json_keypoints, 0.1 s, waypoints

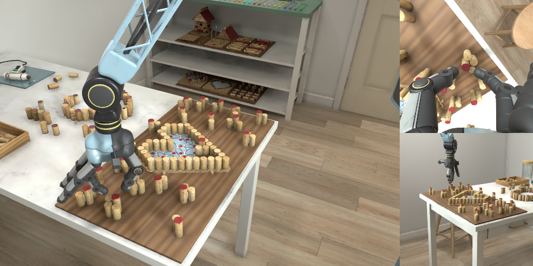R 809 -44 100, 2 1 -100, 92 39 3, 30, tips 0 -28 176, 30 124 157, 0 26 178, -30 119 162. Camera 534 640 722, 7 -84 -54, -99 -10 2
{"arm": {"points": [805.7, -45.4, 219.6, 785.4, -53.7, 99.0, 831.7, -33.9, 100.4], "thumb": [0.0, -28.2, 175.9], "index": [30.3, 124.4, 157.1], "middle": [0.0, 25.5, 178.5], "ring": [-30.3, 118.9, 162.2]}}

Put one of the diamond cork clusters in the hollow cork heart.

{"arm": {"points": [805.6, -46.5, 201.2, 785.2, -55.0, 80.6, 831.4, -34.5, 81.9], "thumb": [0.0, -28.6, 176.0], "index": [30.3, 124.6, 156.8], "middle": [0.0, 25.6, 178.4], "ring": [-30.3, 124.3, 157.0]}}
